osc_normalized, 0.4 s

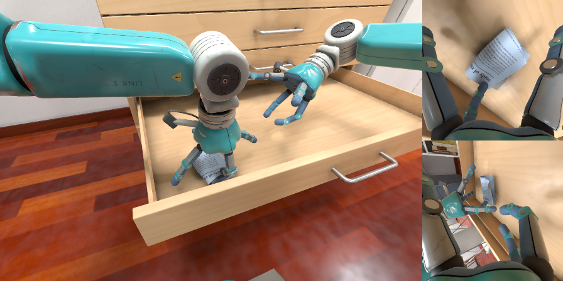R 461 -286 385, -12 80 -59, -63 -52 -57, 114, tips 0 -102 102, 24 0 123, 0 25 123, -101 0 104. L 417 -138 316, 12 -8 -99, 97 20 10, 106, tips 0 99 106, 97 0 107, 0 -20 123, -98 0 107. Camera 164 -29 606, 72 -27 -64, -34 -94 0

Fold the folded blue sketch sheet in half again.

[0.000, 0.000, 0.000, 0.000, 0.000, 0.000, -0.81, 0.000, 0.000, 0.000, 0.000, 0.000, 0.000, 0.000, 0.000, 0.000, 0.000, 0.000, 0.000, 0.002, -0.002, 0.064, 0.000, 0.000, 0.000, -0.68, 0.000, 0.000, 0.000, 0.000, 0.000, 0.000, 0.000, 0.000, 0.000, 0.000, 0.000, 0.000]
